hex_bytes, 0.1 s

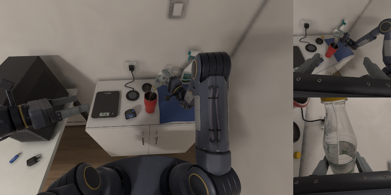R 105 546 573, -55 -3 84, -6 -100 -8, 60. L -225 347 236, 72 38 58, 69 -43 -58, 110. Camera 746, 0 80 60, 100 0 0

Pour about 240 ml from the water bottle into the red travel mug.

8088127F87FD8017E78BE800800800800800800000
